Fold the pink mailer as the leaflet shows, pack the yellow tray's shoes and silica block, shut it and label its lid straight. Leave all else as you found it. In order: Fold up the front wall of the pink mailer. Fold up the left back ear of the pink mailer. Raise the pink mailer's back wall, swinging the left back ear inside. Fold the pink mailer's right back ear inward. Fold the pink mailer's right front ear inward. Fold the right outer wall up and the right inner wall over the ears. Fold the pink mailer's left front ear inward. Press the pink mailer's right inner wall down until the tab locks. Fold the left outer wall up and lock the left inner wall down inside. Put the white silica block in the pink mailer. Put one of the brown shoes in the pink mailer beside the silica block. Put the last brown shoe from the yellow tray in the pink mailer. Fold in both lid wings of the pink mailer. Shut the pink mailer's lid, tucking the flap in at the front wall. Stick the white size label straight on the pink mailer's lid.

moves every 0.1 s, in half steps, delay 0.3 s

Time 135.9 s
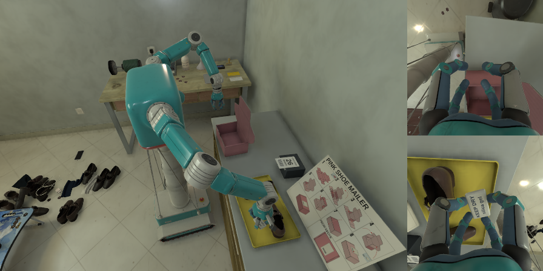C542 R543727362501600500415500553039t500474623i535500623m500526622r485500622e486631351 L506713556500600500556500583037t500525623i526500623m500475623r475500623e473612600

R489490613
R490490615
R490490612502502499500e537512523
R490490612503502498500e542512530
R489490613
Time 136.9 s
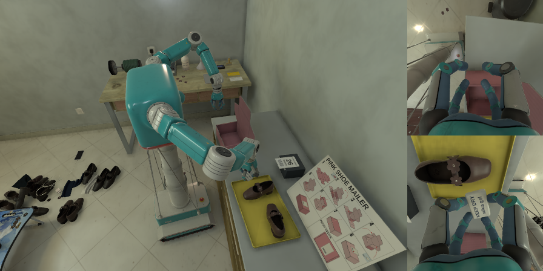C542 R539723423505600503416502554039t500474623i535500623m500526622r485500622e502637364 L506713556500600500556500583037t500525623i526500623m500475623r475500623e473612600

R489492613
R489492610503500498500
R489494610
R490496612501500497500
R487498611501502497500
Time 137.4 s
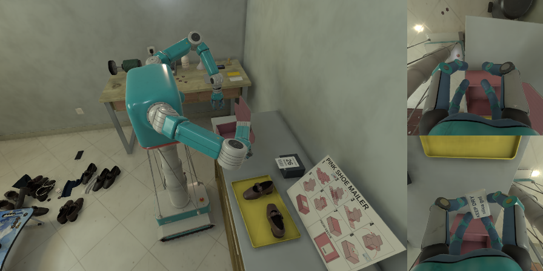C542 R537722450506600505416502554039t500474623i535500623m500526622r485500622e515645382 L507713556500600500556500583037t500525623i526500623m500475623r475500623e473612600

R487498611e525514599
R489498610503500498500
R489498610
R487498611502500496500
R487496611
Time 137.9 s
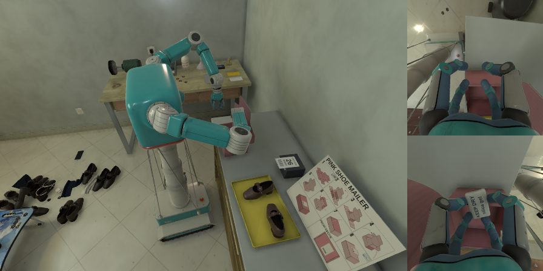C542 R535722481508600506417503555039t500474623i535500623m500526622r485500622e522651408 L507713556500600500556500583037t500525623i526500623m500475623r475500623e474611600

R488498609
R489498603502502499500
R491498585503502498500
R492498560
R497496531
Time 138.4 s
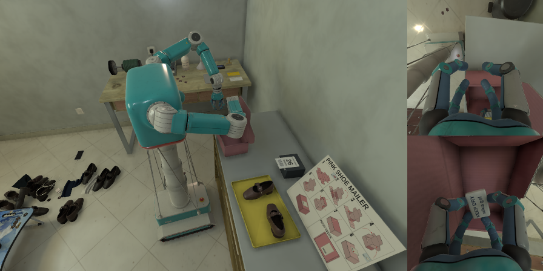C542 R533722510510599507417504556039t500474623i535500623m500526622r485500622e520654437 L507713556500600500556500583037t500525623i526500623m500475623r475500623e474611600

R498496508
hold
hold
hold
R496516498
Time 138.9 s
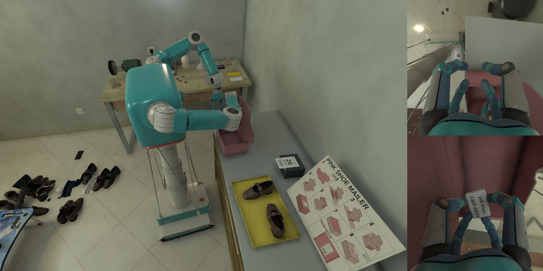C542 R532722519510599508417504556039t500474623i535500623m500526622r485500622e518654445 L507713556500600500556500583037t500525623i526500623m500475623r475500623e474611600

R492536496
R493554497
R497564499
R500570500
R500568500
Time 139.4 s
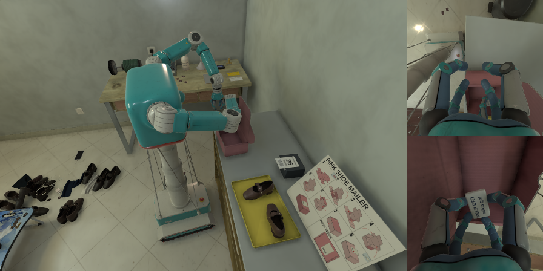C542 R531729518510599508417504556039t500474623i535500623m500526622r485500622e516658445 L507713556500600500556500583037t500525623i526500623m500475623r475500623e474611600

R500558500
R498544501
R499534498
R499526498t500503499m500495499
Rt500500499i495500499m500499499r498500499
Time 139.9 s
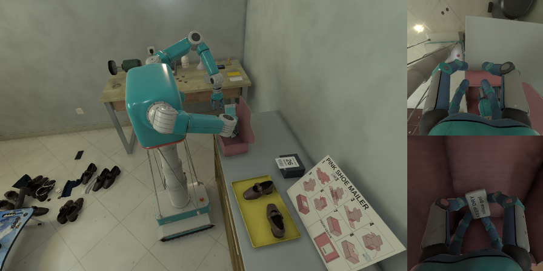C542 R532746518510599508417504556039t500474623i535500623m500526622r485500622e511668449 L507713556500600500556500583037t500525623i526500623m500475623r475500623e474611600

R498502501t500493500i499500500m500507501r486500501
Rt500489500i503500500m500512501r478500501
Rt500489501m500512501r479500501
Rt500493500r486500500
Rt500497500m500504500
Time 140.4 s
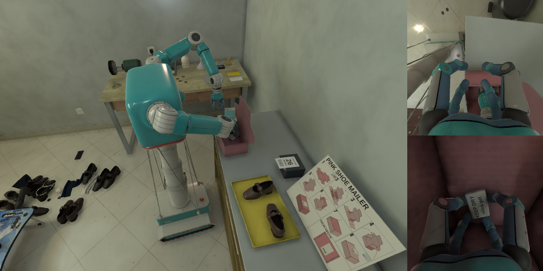C542 R532750518510599508417504556049t500468623i535500623m500530623r476500623e509670450 L507713556500600500556500583037t500525623i526500623m500475623r475500623e474611600

hold
hold
hold
R496480498e512484497
R494458499e521476491
R494436499e525468483
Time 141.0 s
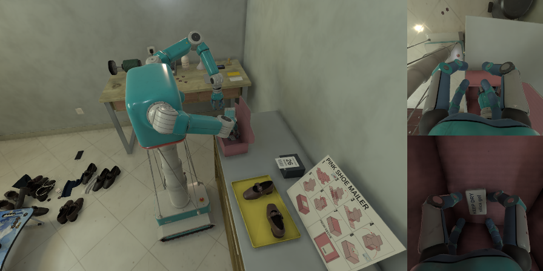C542 R532750518510599508417504556063t500461623i538500623m500538623r462500623e509670450 L507713556500600500556500583037t500525623i526500623m500475623r475500623e474611600

R496418498t500496500i505500500m500505500r496500500
R498404489t500488500i513500500m500513500r487500500
R498406475497500499500t500481500i519500500m500519500r481500500
R502438441497502499500i516500500
R505474410497504499500t500491500
